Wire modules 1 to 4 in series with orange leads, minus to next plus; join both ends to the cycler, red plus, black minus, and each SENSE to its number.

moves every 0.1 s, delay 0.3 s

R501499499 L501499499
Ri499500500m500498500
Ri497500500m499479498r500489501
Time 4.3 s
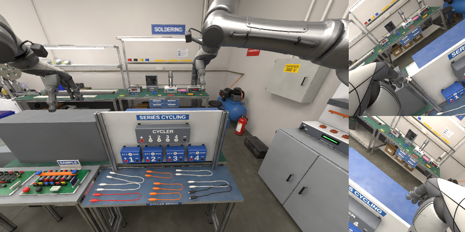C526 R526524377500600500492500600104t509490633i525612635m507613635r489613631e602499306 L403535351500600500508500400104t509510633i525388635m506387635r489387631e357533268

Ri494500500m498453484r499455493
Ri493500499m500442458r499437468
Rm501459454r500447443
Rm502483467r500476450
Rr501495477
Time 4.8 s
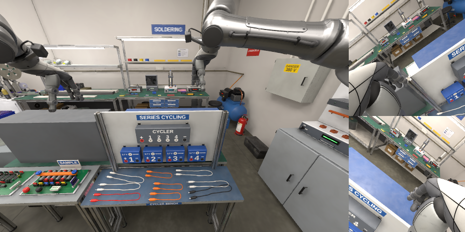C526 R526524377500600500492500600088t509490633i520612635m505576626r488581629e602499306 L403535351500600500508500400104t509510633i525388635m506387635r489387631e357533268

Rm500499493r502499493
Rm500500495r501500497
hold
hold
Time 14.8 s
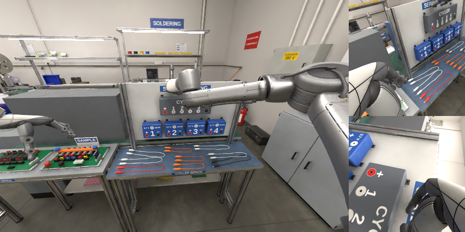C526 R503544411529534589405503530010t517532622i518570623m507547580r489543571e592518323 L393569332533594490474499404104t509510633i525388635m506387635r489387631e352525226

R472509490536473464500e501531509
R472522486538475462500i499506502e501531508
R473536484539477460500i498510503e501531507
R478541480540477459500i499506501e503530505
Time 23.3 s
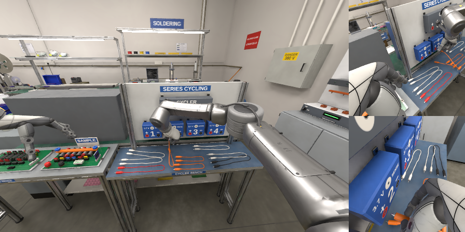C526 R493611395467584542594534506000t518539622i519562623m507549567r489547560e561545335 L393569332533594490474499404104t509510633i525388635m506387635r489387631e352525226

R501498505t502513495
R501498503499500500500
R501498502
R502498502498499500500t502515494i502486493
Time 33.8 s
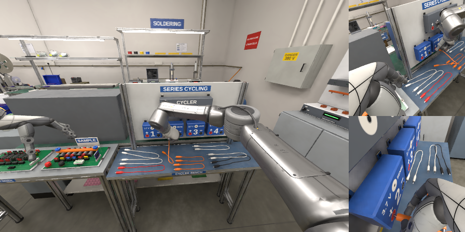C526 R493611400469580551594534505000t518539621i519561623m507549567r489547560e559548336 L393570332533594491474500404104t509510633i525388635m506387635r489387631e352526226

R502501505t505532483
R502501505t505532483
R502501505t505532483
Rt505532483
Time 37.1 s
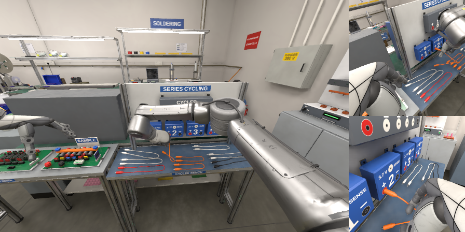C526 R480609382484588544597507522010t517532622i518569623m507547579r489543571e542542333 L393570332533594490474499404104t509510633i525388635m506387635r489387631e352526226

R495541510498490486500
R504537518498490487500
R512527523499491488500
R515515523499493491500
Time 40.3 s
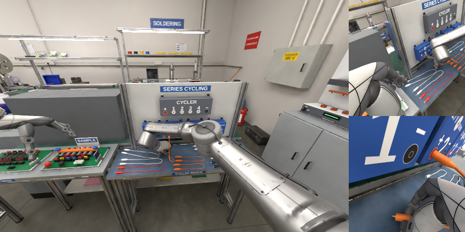C526 R485642397496598520588494547002t518538622i519564624m507547580r489543571e532561331 L393569332533594490474499404104t509510633i525388635m506387635r489387631e352525226

R481476488504512509500t503529485m500500497r500500497
R490472486504513510500t503529485m500500497r500500497e501490501
R498469486504513510500t503529485m500500497r500501497e510488504 Le498505503
R504468487504513510500t503529486m500500497r500501497
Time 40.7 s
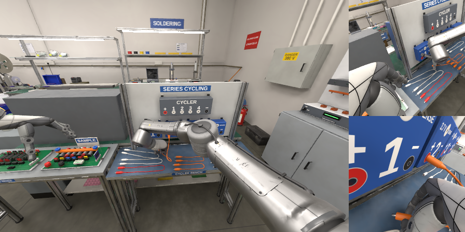C526 R477637395492597523592498540000t518540621i519563622m507547576r489544567e528559330 L393570332533594490474499404104t509510633i525388635m506387635r489387631e352525226

R506468488504513510500t503529486m500500497r500501497
R508467493504514510500t503529486m500500497r500501497
R509469498504513509500t503529485m500500497
R506479509503511507500t503529485m500501498r500501499
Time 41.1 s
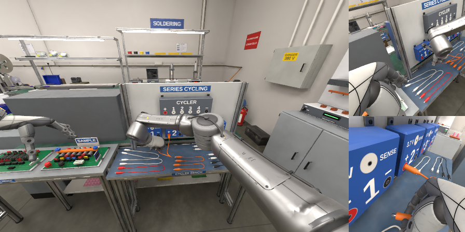C526 R474624389483593532597510521000t518540621i519563622m507547572r489545564e532553332 L393570332533594490474499404104t509510633i525388635m506387635r489387631e352526226

R502491517502508506500t503529485r500501499
R500497512t503529486m500501499
R502499504500501501500t503529486
R502499499t503529486
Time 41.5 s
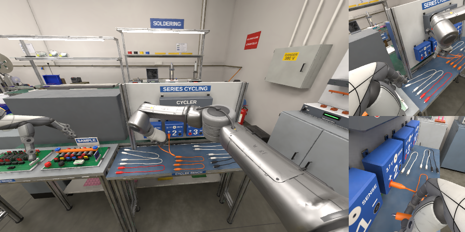C526 R477611390478588542597523503000t518540621i519563622m507548568r489546561e538547333 L393569332533594491474500404104t509510633i525388635m506387635r489387631e352526226

Rt503529485
Rt503529485
R501499500t503530484i506471481
R500499505500501500500t504531483i507470479
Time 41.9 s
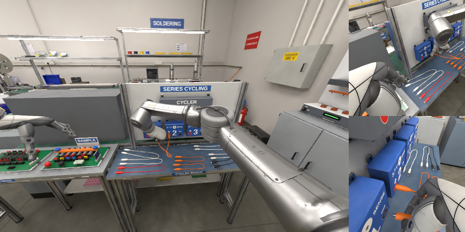C526 R477611393477587543597526500000t518540621i519563622m507549568r489546560e537547333 L393570332533594490474499404104t509510633i525388635m506387635r489387631e352525226

R499499509500502501500t504531483
R499499508500502501500t504531483
R500499505t503531483
R501499503502500500500t503531483
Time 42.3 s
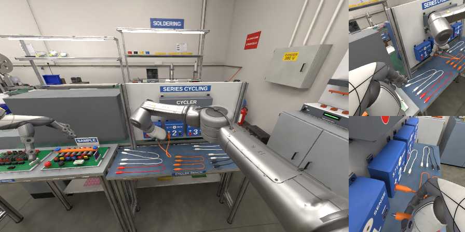C526 R477611394477587543597526499000t518540621i519563622m507549568r489546560e536548333 L393569332533594490474499404104t509510633i525388635m506387635r489387631e352526226

R501500501503501500500t503531483
R501500500504501500500t503531484
R501500501504501500500t503531484
R501500501503501500500t503531484
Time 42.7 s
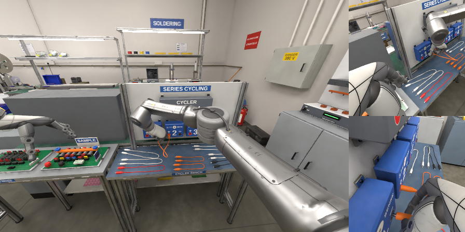C526 R476611397477587544596526498000t518540621i519563622m507549568r489546560e534548332 L393569332533594490474499404104t509510633i525388635m506387635r489387631e352526226

R501501501503501500500t503531483
R501500502503501500500t503531483
R501500503t503531483
R501499503t503531484
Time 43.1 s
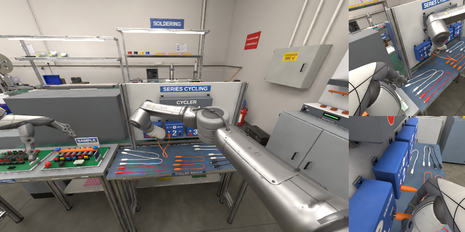C526 R476611398478585549596526498000t518540621i519563622m507549568r489546560e534548332 L393569332533594491474500404104t509510633i525388635m506387635r489387631e352526226

R501499503t503531484
R502499504t503531484
R502500504t503531484
R502500505t503531484
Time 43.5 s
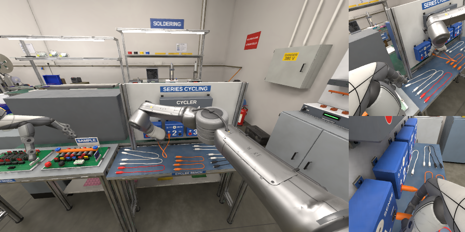C526 R476612399479584551596526497000t518541621i519563622m507549568r489546560e533548332 L393569332533594491474500404104t509510633i525388635m506387635r489387631e352526227

Rt503531484
R502500506t503531484
Rt503531484
R502499504t503531484
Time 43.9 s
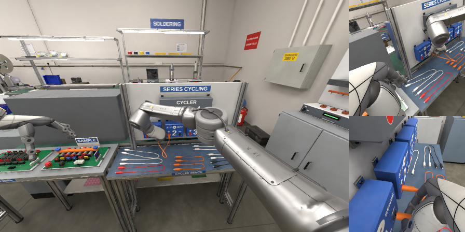C526 R476612399479584551596526497000t518541621i519563622m507549568r489546560e533549332 L393569332533594491474500404104t509510633i525388635m506387635r489387631e352526227

R502499505t503531484
Rt503531484
R502499506t503531484
R502499507t503531484
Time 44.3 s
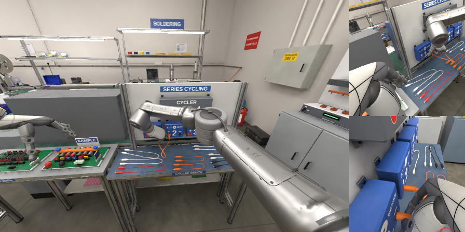C526 R475612400479584551596526498000t518541621i519563622m507549568r489546560e532549332 L393569332533594491474500404104t509510633i525388635m506387635r489387631e352526227

Rt504531484
R503499507t504531484
Rt504531484
Rt504531484
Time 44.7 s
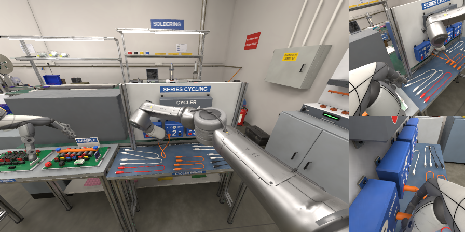C526 R475612401479584551596526498000t518541620i519563622m507549568r489546560e532549332 L393569332533594491474500404104t509510633i525388635m506387635r489387631e352526227

Rt504531484
Rt502524489i505476485
R502499502t501508497i502491496
R501498498t500499500i500500501
R501499497i500501500
R501499497
R501498496t500500499i500500499
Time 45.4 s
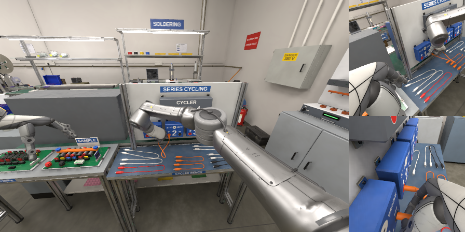C526 R475612400479583551596526498000t518540621i519563623m507549568r489546560e532549332 L393569332533594491474500404104t509510633i525388635m506387635r489387631e352526227

R502496494t500498500i500502500
R503491490t499497500i499503499
R505486486501499500500
R508481483501494499500m500500501r500499501
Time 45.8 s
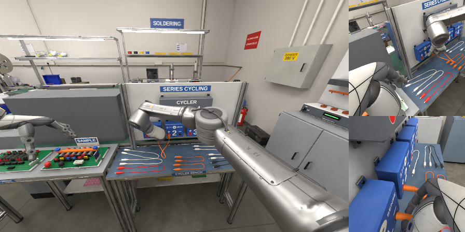C526 R476611399479584551596526497003t518538621i519566623m507549568r489546560e534548332 L393570332533594490474499404104t509510633i525388635m506387635r489387631e352525226

R511478481501488498500t500498501i500501501m500499506r500498505
R515479481501485497500t500497501r500499507
R519481481501483497500m500500506r500500507
R522485481501483497500m500500506r500499506
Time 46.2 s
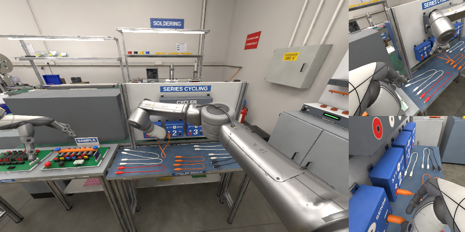C526 R477606394477583551597526502007t517535621i518569622m507549568r489546560e539544333 L393570332533594490474499404104t509510633i525388635m506387635r489387631e352525226

R524489481501483497500m500500506e540492500
R525495482501483497500m500499504r500499503e540494498
R526501482501483497500
R526506483502483497500m500500501
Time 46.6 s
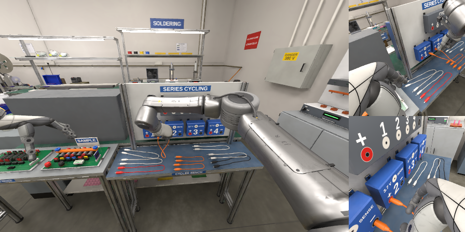C526 R484598385469583546594521526009t517533622i518569623m507548576r489545568e555535334 L393569332533594490474500404104t509510633i525388635m506387635r489387631e352526226

R526510484502483497500
R524514485501483497500t500499500
R522518486501483496500
R520521488501483496500
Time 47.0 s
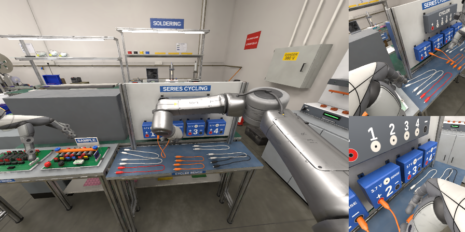C526 R496599377460583539584515553009t517533622i518569623m507547580r489544571e577532331 L393569332533594491474500404104t509510633i525388635m506387635r489387631e352526226

R518522490502483497500
R517525491502483497500
R515525491501483497500
R513527492501483497500
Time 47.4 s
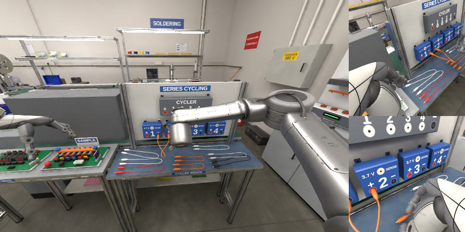C526 R504608371456585530567509573010t517532622i518569623m507547580r489544571e591535328 L393569332533594491474500404104t509510633i525388635m506387635r489387631e352526226

R510528494502483498500
R509529495502484498500
R508528496502484497500
R505528497502485497500
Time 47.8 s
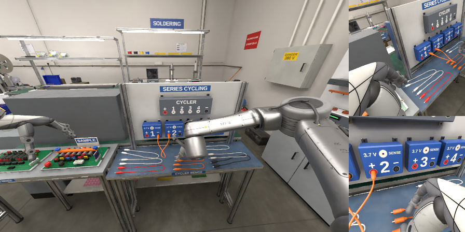C526 R509618368454586521549505587010t517532622i518569623m507547580r489544571e598539326 L393569332533594491474500404104t509510633i525388635m506387635r489387631e352526226

R503526498501487498500e502511500
R502516499501492499500
hold
R501499499
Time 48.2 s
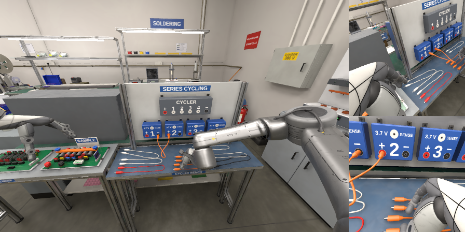C526 R512631366454588512527501596010t517532622i518569623m507547580r489544571e604545324 L393569332533594490474500404104t509510633i525388635m506387635r489387631e351526226

hold
hold
hold
hold
R501499500
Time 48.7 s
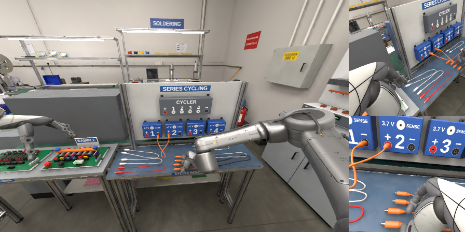C526 R512635366454588509520500598010t517532622i518569623m507547580r489544571e604546324 L393569332533594490474499404104t509510633i525388635m506387635r489387631e352526226

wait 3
R493507498500505500500
R486514497500508500500
R487515498500506500500
R492512498
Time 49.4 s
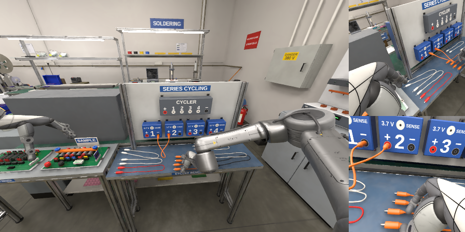C526 R511637366454588511523500597010t517532622i518569623m507547580r489544571e602548325 L393569332533594491474499404104t509510633i525388635m506387635r489387631e351526226

R497507497
R500503496
R500503497
R500505498
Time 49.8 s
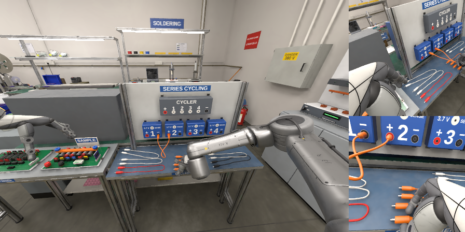C526 R507642365455588513528500596010t517532622i518569623m507547580r489544571e597554328 L393569332533594490474499404104t509510633i525388635m506387635r489387631e352526226

hold
Rt500500501i499501501
hold
hold
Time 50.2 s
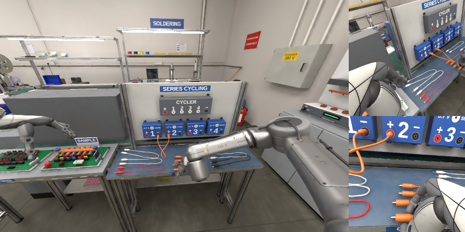C526 R507643365455588513528500596010t517532622i518569623m507547580r489544571e597555328 L393569332533594490474500404104t509510633i525388635m506387635r489387631e352526226

hold
R501502499t501502500i500500501
Rt501506500i500496501
hold
Rt501506500i500496501
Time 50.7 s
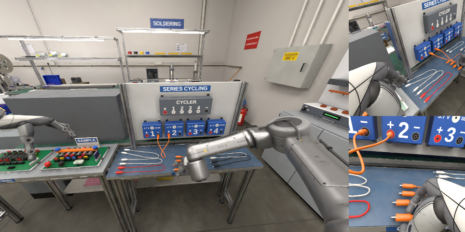C526 R507643365455588513528500596010t517532623i518569623m507547580r489544571e597555328 L393569332533594490474499404104t509510633i525388635m506387635r489387631e352526226

Rt500501500i500496501
Rt500505498i500498499
R501499499t501511495i501492496m500500497r500500497
R503495499t502518493i503487493
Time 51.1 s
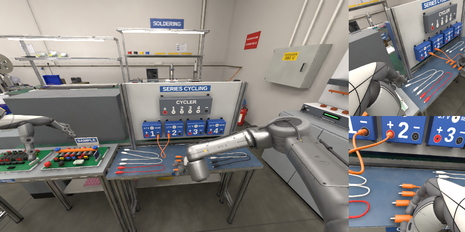C526 R507643365455588513528500596003t517537623i518565623m507547580r489544571e597555328 L393569332533594490474500404104t509510633i525388635m506387635r489387631e352526227

R513490502498504501500t501515494i502488494m500500496r500500497
R524489505497508503500t501512496i502490495m500500497r500500497
R529488508496512505500t500505498i501494498m500500497r500500497
R530488509495515506500t500505498m500500497r500500497e518490490
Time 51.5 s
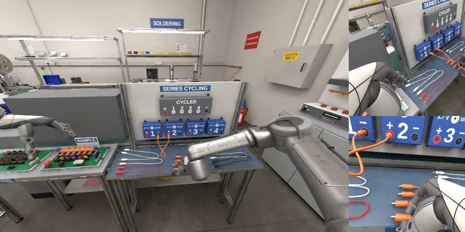C526 R509642365455588513530502595000t518540622i519564622m507547577r489544568e599553327 L393569332533594490474499404104t509510633i525388635m506387635r489387631e352526226

R529487509494516506500t500506498m500500497r500501497
R528486509493517506500t500506498m500500497r500501497
R527485510494517506500t500507498m500500497r500501497
R527485510494516506500t501508498i501493497m500500497r500501497
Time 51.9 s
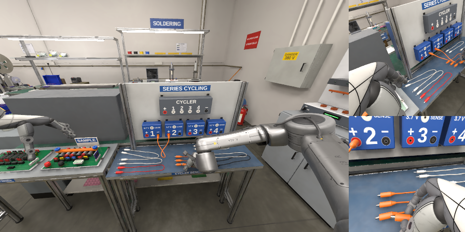C526 R520637369451586516546510588001t518539622i519564623m507547573r489544565e606550324 L393569332533594490474499404104t509510633i525388635m506387635r489387631e351525226

R527484510494516505500t501510497i501491496m500501497
R527483511494516505500t501511496i501489495r500501499
R526483511494516506500t501513495i502487494
R526483511494517506500t501514494i503486493
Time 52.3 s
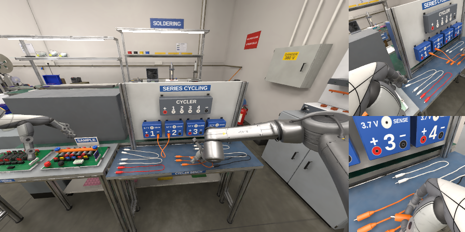C526 R532630374448583521565523572000t518539622i519564623m507547569r489545561e613546319 L393569332533594490474500404104t509510633i525388635m506387635r489387631e351526226

R526483512494517506500t501516493i503485492
R524483512494516506500t502516493
R524483513494516506500t501516493i502484492e505492495
R524483514494516506500t502516494
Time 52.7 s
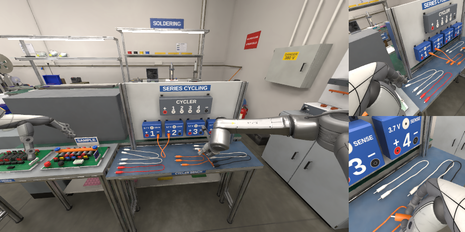C526 R544622380447580528580537548000t518540622i519564623m507548568r489546561e620542313 L393569332533594490474499404104t509510633i525388635m506387635r489387631e351526226

R524484515494516506500t501516494
R522486516494516505500t501516494
R520486520494517505500t501516493
R518488522494517506500t501516493
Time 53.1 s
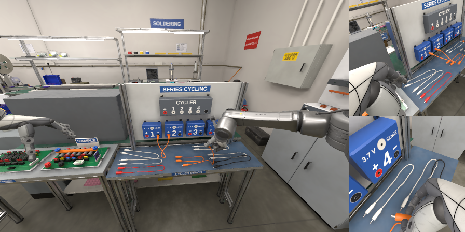C526 R554616386447578533585548523000t518540622i519563623m507548568r489546561e622540311 L393570332533594490474499404104t509510633i525388635m506387635r489387631e351526226

R512493524496514505500t501516493
R507497523497511504500t501516493
R503499514t501516494
Rt501516494
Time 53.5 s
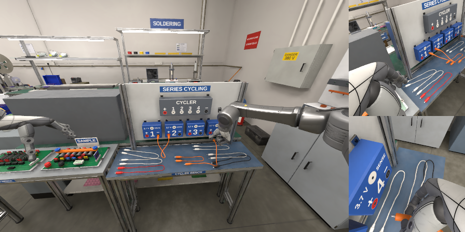C526 R561611395449577538583555500000t518540622i519563623m507548568r489546561e621540312 L393570332533594490474499404104t509510633i525388635m506387635r489387631e351526226

Rt501514495i503487494r500501499
Rt500509497i501491496
R501500499500501500500t500507498i501493497
Rt500507498
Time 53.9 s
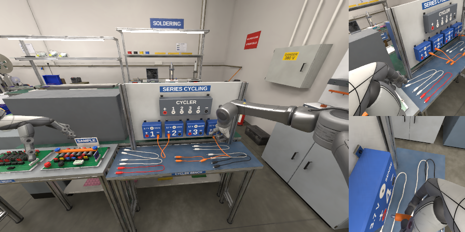C526 R562611400450577540582557493000t518540622i519563623m507548568r489546561e617542315 L393570332533594490474499404104t509510633i525388635m506387635r489387631e351525226

R500499499500500500500t500507497
Rt500508497
hold
Rt500508497
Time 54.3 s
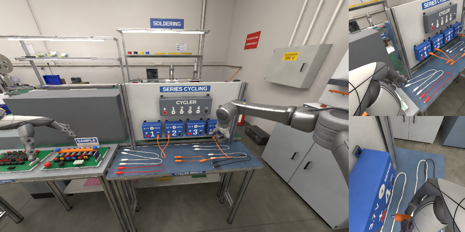C526 R563611401450577541582557492001t518539623i519564623m507548568r489547560e617542315 L393570332533594490474499404104t509510633i525388635m506387635r489387631e351526226

R500499503499501500500t501513495i502488494r500499501
R500499507497504500500t501515494i503487493
R499498508t501515494i503486493
R499499507t501514494
R500499503500501500500t501514494
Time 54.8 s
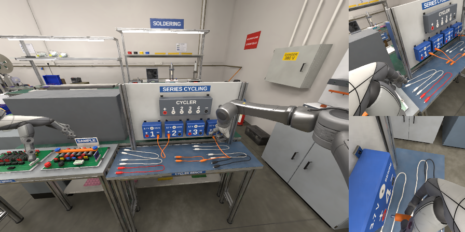C526 R562611401450577540582557492001t518539622i519564623m507548568r489547560e617542315 L393570332533594490474499404104t509510633i525388635m506387635r489387631e351526226

R501499501501501500500t501514495
Rt501516494i502484492
R501500501501501500500t502520492i503481490
R500500502501501500500t502523490i503479488
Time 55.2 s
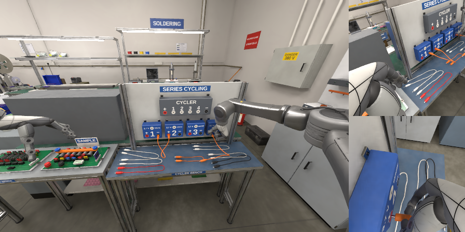C526 R562611404452578540581557488000t518540622i520564623m507548568r489546561e614543318 L393570332533594490474499404104t509510633i525388635m506387635r489387631e352526226

R500500502501501500500t503526487i505477485
R501500502t503529485i506474483
R501500503501500500500t504530484i506473482
Rt504530484
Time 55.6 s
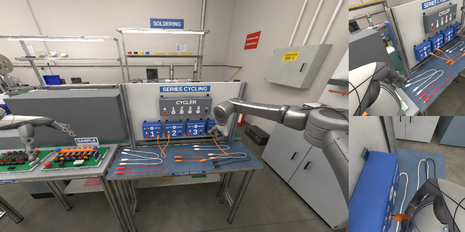C526 R562611405452577542581557487000t518540622i519563622m507548568r489546561e613543318 L393570332533594490474499404104t509510633i525388635m506387635r489387631e351526226

R502501504t504530484r500501499
R502501504t504530484
R502501504t504531484
R502501505t504531484
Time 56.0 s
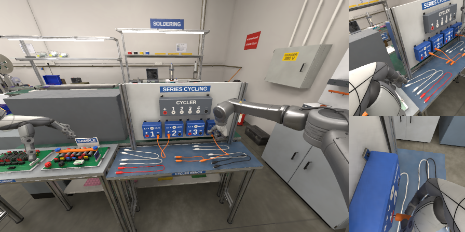C526 R562611405453577543581557488000t518540622i519562622m507548568r489546561e613543318 L393570332533594491474500404104t509510633i525388635m506387635r489387631e351526227

R502501505t504531484
R502502506t504531484
Rt504531483i506474483
R502502506t504531483
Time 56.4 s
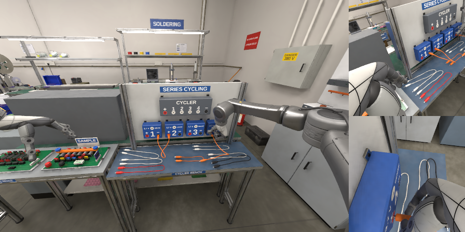C526 R562611406452577543581557488000t518540622i519562622m507548568r489547560e613543319 L393570332533594491474500404104t509510633i525388635m506387635r489387631e351526227

R502502507t504531483
R502502508t504531483
R502502507t504532483
R502500506t504531484
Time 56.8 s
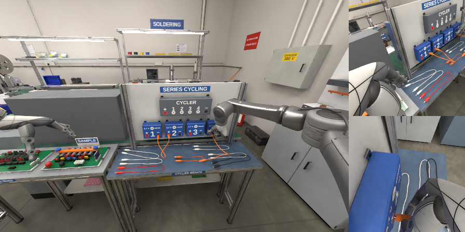C526 R562611407452577543581557488000t518539622i519562622m507548568r489547560e613544319 L393570333533594491474500404104t509510633i525388635m506387635r489387631e351526228

Rt504531484
R502501507t504531484
Rt504531484
Rt504531484
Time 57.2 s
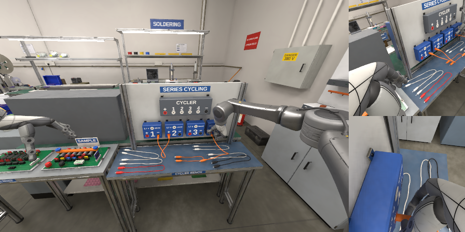C526 R562611408452577542581557488000t518539622i519562621m507548568r489547560e612544320 L393570333533594491474500404104t509510633i525388635m506387635r489387631e351526228

Rt504531484
Rt503529486i505477486
R502500503t501514495i502488495
R501500499t500499500i500499500
R501500497i500501500
R500499497
R500498497t500501500i500501500
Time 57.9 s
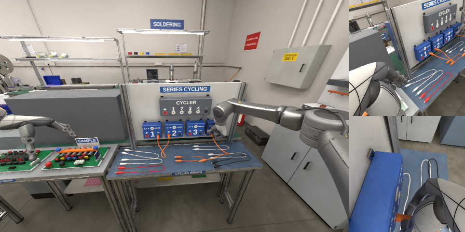C526 R562611408452577543581557488000t518539622i519562622m507548568r489547560e612544320 L393570333533594491474500404104t509510633i525388635m506387635r489387631e351527228

R501498496t500499500i500501500
R504494492t499496500i499504500
R507489488t499496499
R508485486501496498500m500499502r500499502
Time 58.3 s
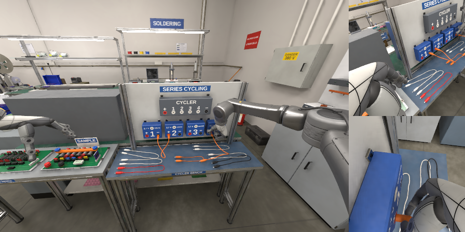C526 R562611406453577543581557488003t517537622i519564622m507548568r489547560e613543318 L393570332533594490474499404104t509510633i525388635m506387635r489387631e351526226

R507484485503490496500t500498500i500501501m500499506r500498505
R505484484504486494500i500501501m500498508r500499507
R502485484504485493500i500501501m500499508r500499506
R499487483503484493500m499500506r500499505
